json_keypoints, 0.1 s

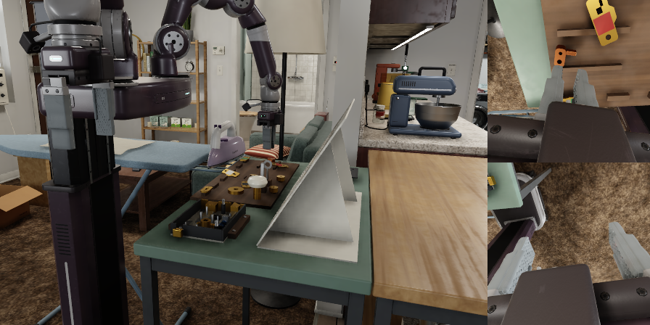R 189 -476 249, 1 1 -100, 0 -100 -1, 94. L 352 344 74, 0 -2 -100, -32 -95 2, 17. Base. Camera 532 -983 352, -19 95 -25, 98 20 1
{"right": {"points": [188.6, -477.4, 368.7, 189.4, -419.1, 249.3, 189.6, -533.1, 248.1]}, "left": {"points": [351.9, 346.2, 193.9, 345.8, 326.4, 74.3, 357.6, 361.2, 73.6]}, "base": [0.0, 0.0, 0.000]}

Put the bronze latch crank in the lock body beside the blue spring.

{"right": {"points": [188.6, -477.8, 368.6, 189.4, -419.4, 249.2, 189.5, -533.4, 248.0]}, "left": {"points": [353.6, 357.6, 184.7, 348.1, 339.1, 64.8, 359.0, 374.1, 64.5]}, "base": [0.1, 0.0, 0.000]}
